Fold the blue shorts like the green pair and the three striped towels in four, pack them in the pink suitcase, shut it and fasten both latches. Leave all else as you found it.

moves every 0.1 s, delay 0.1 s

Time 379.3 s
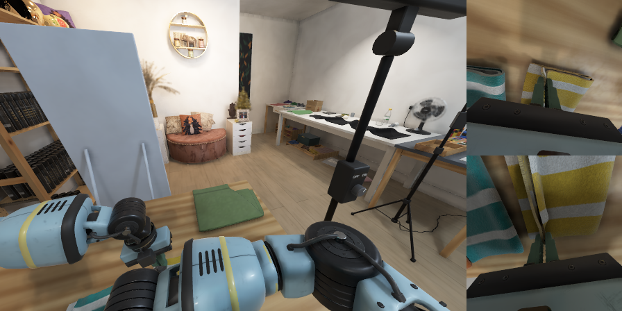C525 R461625272494600498593506536007e541564285 L446625316516599506592483535004e375555272 E506526

hold
hold
L500500500
hold
L499501500
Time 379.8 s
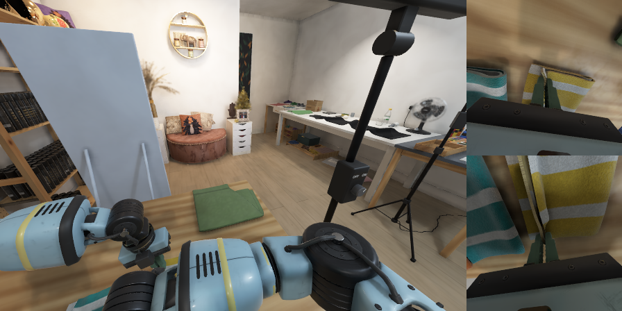C525 R461625272494600498593506536007e541564285 L446625316516599506592483535004e375555272 E506526

R500501500499500500500
hold
hold
hold
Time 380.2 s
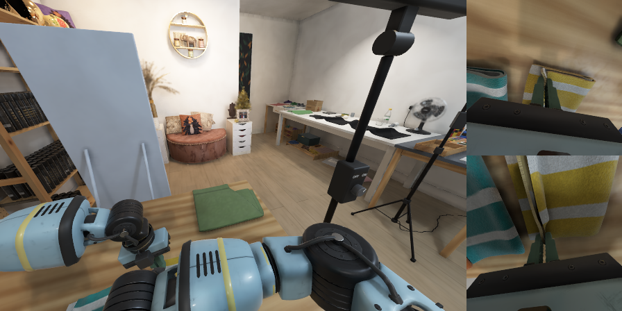C525 R461625272494600497593507536007e541564285 L445625316516599506592483535004e375555271 E506526

R498502499499500503520 L498501500498500506522
R496503498498500506500 L496503499496500513500
R492503497497500508500 L492503498496500514500
R488501496497500509500 L488502495496500513500
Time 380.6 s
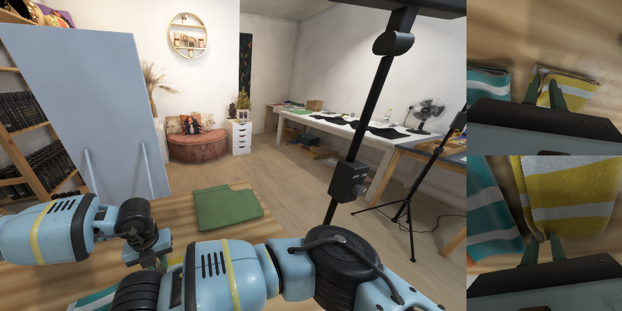C525 R459626271487599495592514535027e543566284 L444626315502600501593497536026e379554276 E506526

R485501495497500509500 L484501494495500513500
R486499495497500508500 L486499495496500512500
R494488498498500505500 L493488498497500508500
R502476501 L501476500498500505500
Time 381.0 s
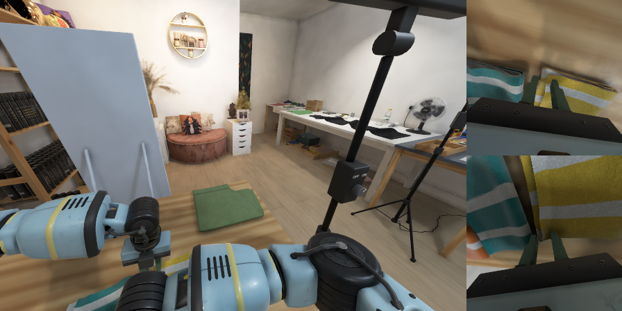C525 R454624269476597491590525535027e545569284 L439624313487599495592514535026e382553279 E506526

R505469502 L504469502499500504500e508483507
R506468502 L505468502499500503500
R506468502 L505468502499500503500
R505471502 L504471501499500503500
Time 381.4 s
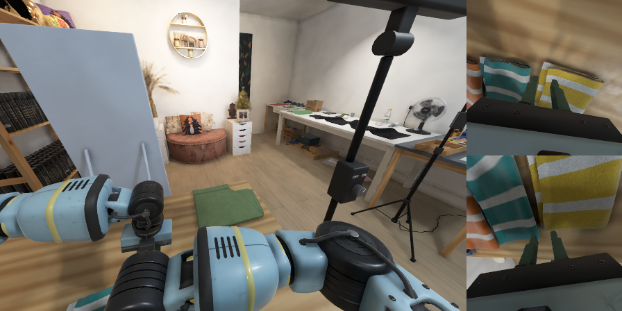C525 R457611270476597491590526535027e547562286 L440611314482598493592519535026e385546281 E506526

R503482501 L502482501
hold
L500500500
L500500500
R502501501500500500533 L502500501499500500534
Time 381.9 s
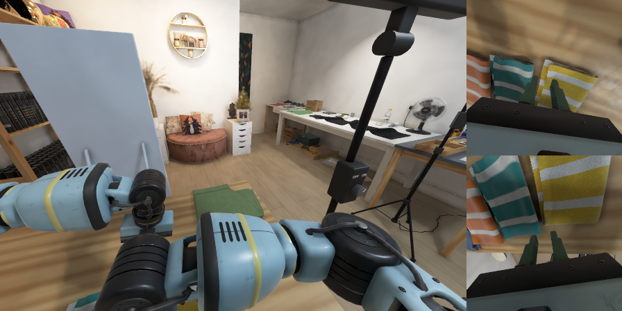C525 R457606270476597491590526535027e547560287 L441606314480598493591521535026e385544282 E506526

R512503504 L513502504
R522505509501500499500 L524506507500500499500
R528506512501500498500 L530507509
R529506511501500498500 L531507510
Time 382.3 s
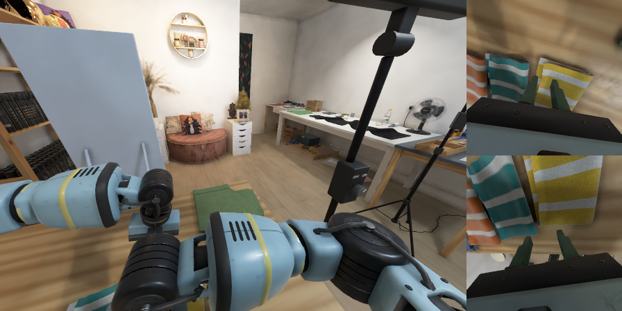C525 R462607272476597491590525535057e552560287 L446607316481598492591521535026e390545285 E506526

R528507510500500498500 L530507510
R528507511500500497500 L530506509501500499500e525501513
R528507511 L530506509e526500512
R528506511501500498500 L530506509
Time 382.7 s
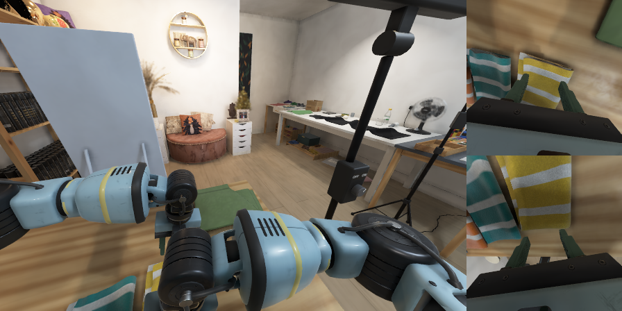C525 R476610278480598492591521535060e566561288 L461610321482598493592520535060e404546293 E506526

R528506511501500498500 L530507510501500499500
R526506510501500498500 L528507509
R516504506 L517504505
L506501502
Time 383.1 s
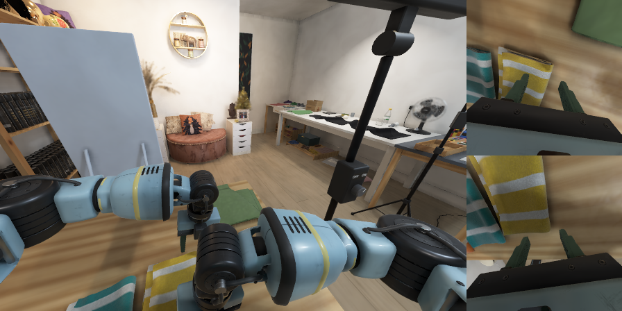C525 R487613282482598494592519535060e575562287 L473613325482598493592519535060e414548297 E506526

hold
hold
L500500500
hold
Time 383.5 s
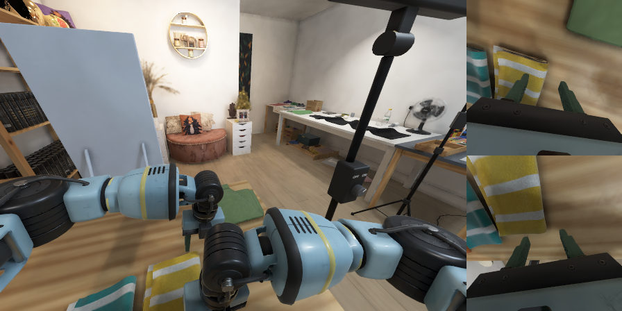C525 R487613282483598494592519535060e575562287 L473613325483598494592518535060e414548297 E506526

R499505500500501500500 L499504499
R496513500500502500500 L497513499500502500500
R493520499500503500500 L495520499499503500500
R493522499500503500500 L494522498499503500500
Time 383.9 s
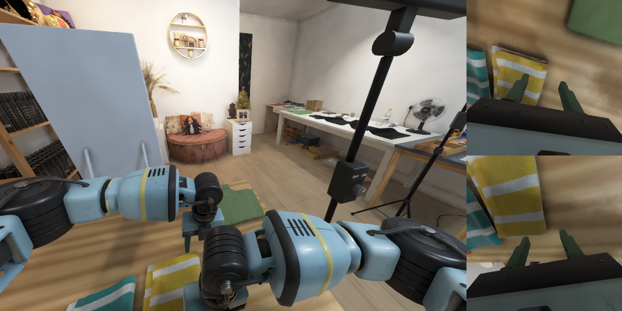C525 R487616282482598494592519534060e574563287 L473616325483598494592518534060e414549297 E506526

R493522499500503500500 L494522498500503500500
R493521499500503500500 L495522498500503500500
R495520499 L496520499
R498518500e498507499 L498518500500501500500
